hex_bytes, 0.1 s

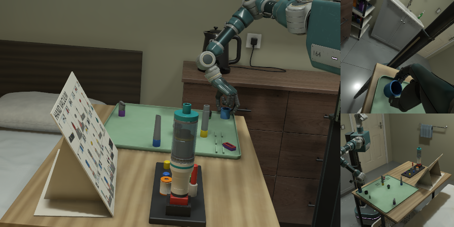R 273 575 1892, -1 100 1, 93 1 -38, 37, tips 15 20 125, 24 73 125, 7 73 125, -10 41 66, -21 39 59. Base. Camera 615, 2 31 95, 100 -7 0

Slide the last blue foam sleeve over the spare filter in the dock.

8008008008008008009D8800800800800800800800800800800800800800800800800800800
